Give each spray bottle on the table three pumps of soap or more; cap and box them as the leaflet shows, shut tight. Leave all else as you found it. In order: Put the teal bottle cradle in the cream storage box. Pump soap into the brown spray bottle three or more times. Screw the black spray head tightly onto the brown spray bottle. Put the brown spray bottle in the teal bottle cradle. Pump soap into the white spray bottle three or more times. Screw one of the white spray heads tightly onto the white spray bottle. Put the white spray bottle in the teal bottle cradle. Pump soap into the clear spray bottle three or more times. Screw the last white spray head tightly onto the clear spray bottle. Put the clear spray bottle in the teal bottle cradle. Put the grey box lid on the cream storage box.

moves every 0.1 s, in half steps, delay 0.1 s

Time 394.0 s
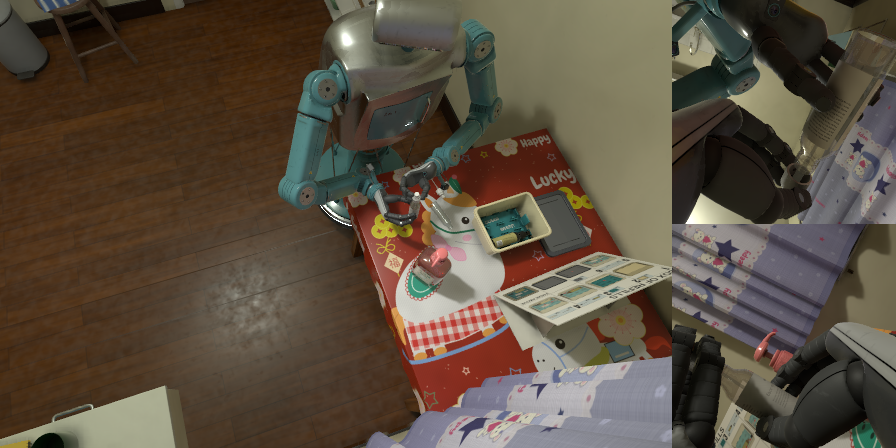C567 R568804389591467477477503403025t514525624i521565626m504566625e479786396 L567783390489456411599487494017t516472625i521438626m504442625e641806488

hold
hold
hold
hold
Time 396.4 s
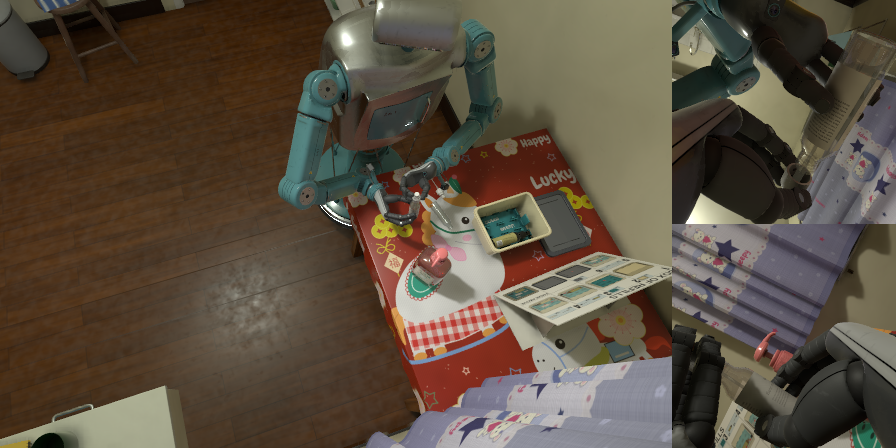C567 R568804389591467477477503403025t516525624i521565626m504566625e479786396 L567783390489456411599487494017t516472625i521438626m504442625e641806488

L504510499
hold
L500502500
hold
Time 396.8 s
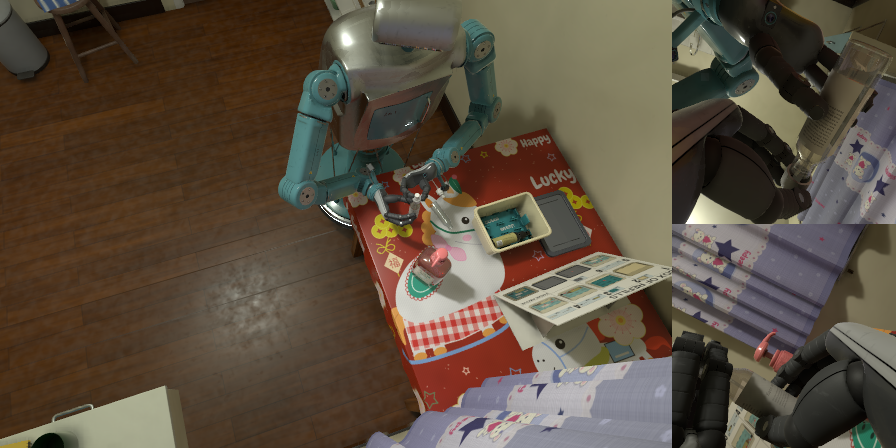C567 R568804389591467477477503403025t515525625i521565626m504566625e479786396 L568785390488456411599487494017t516472625i521438626m504442625e641806489

hold
hold
hold
hold
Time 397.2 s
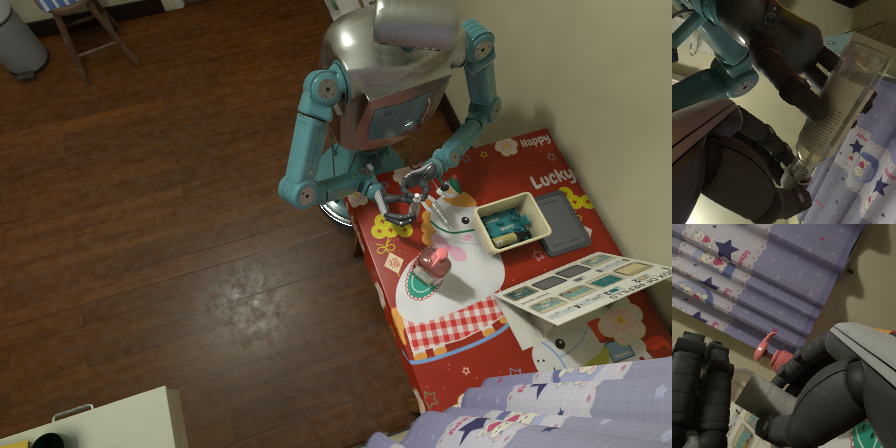C567 R568804389591467477477503403025t515525625i521565626m504566625e479786396 L568785390489456411599487494017t516472625i521438626m504442625e640807489

hold
hold
hold
hold
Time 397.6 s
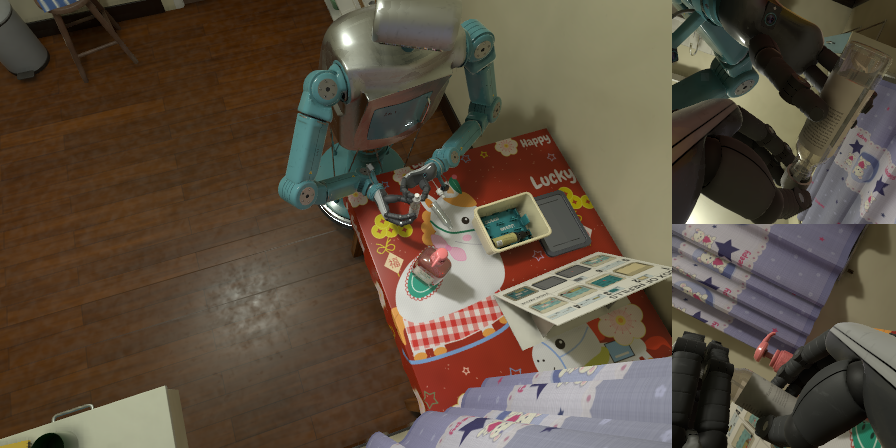C567 R568804389591467477477503403025t515525625i521565626m504566625e479786396 L568785390489456411599487494017t516472625i521438626m504442625e640807489

L498502500
L498504500
L500506500
L502508500
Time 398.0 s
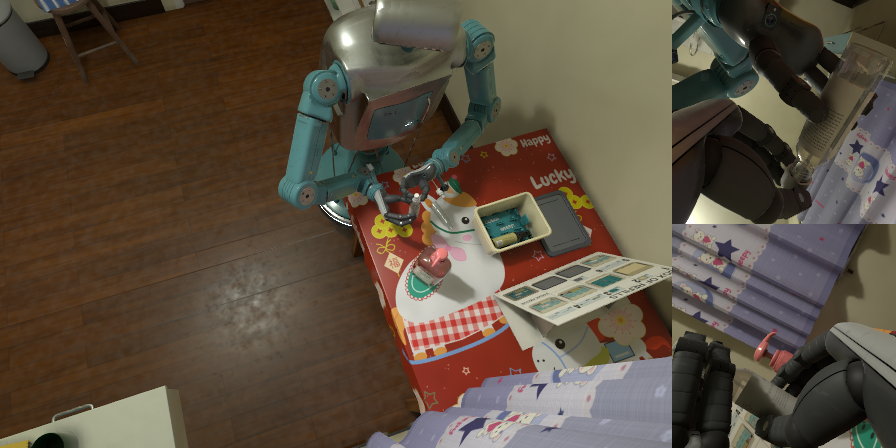C567 R568804389591467477477503403025t515525625i521565626m504566625e479786396 L567786390489456411599487494017t516472625i521438626m504442625e640807489

L502510500
R500500500 Lt502486496m501507496
Lt503483495m501508496
Rt504520494 L500504500500500500500t503482494i499508497m501509495
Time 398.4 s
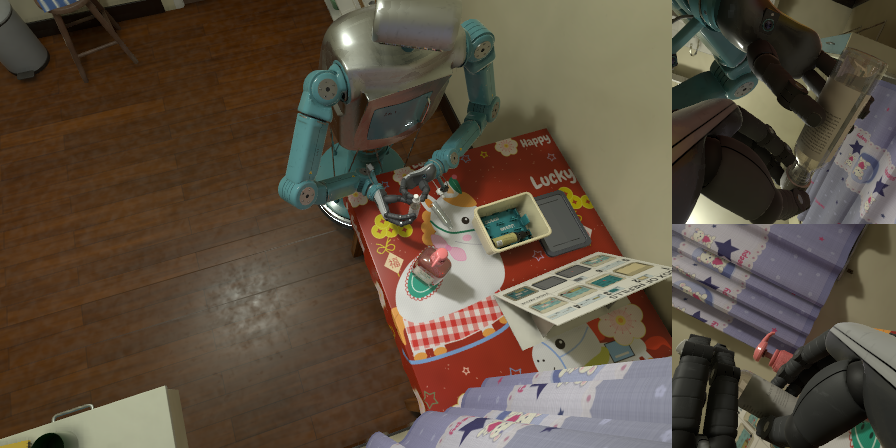C567 R568804389592467477477503403025t514525625i521565626m504566625e479787396 L568787390488456411599487494017t514472625i521438626m504442625e640807490

Lt503480494i499510497
Lm500510495
hold
hold
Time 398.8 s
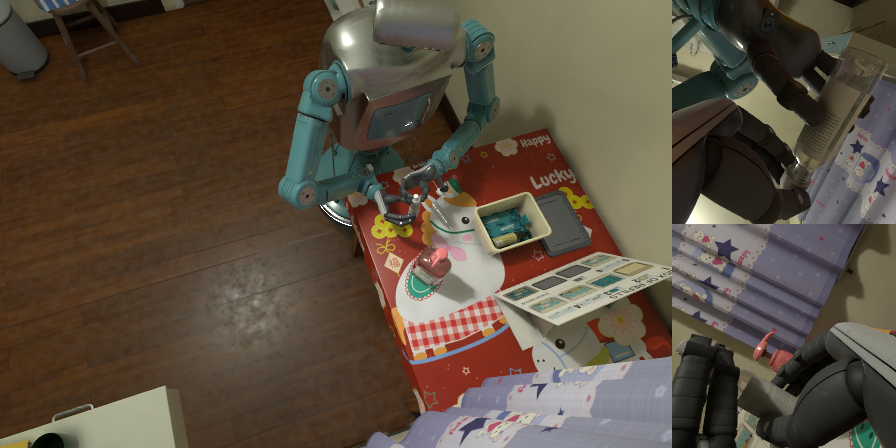C567 R568804389592467477477503403025t514526624i521565626m504566625e479787396 L568787390488456411599487494017t514472624i521439626m504442625e639807490

hold
hold
hold
hold
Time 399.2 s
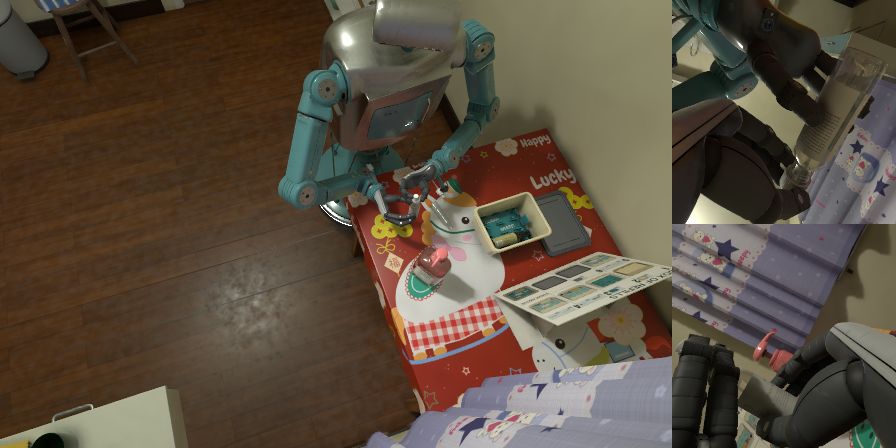C567 R568804389592467477477503403025t514525624i521565626m504566625e479787396 L568787390488456411599487494016t514472624i521439626m504442625e639807490

hold
hold
hold
Lt504480494m501509496
